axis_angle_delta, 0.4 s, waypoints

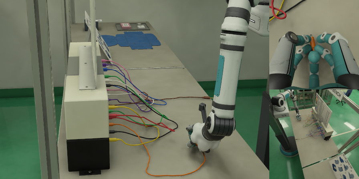R 352 201 26, 4 -76 -65, -61 50 -61, 20, tips 0 -24 147, 23 -8 147, 5 6 142, 13 -17 93, -12 -6 145. Base. Camera 748 1464 716, -12 -93 -35, -99 13 0

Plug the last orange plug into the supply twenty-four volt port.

position: 0.0 0.1 2.9; rotation: -0.07 0.08 -0.99 0.5; gripper: 0.5; thumb: 0.0 0.0 0.0; index: 0.0 0.0 0.0; middle: -0.8 -0.8 -0.7; ring: 0.0 0.0 0.0; little: 1.0 0.7 -0.7
base: 0.0 0.0 0.0
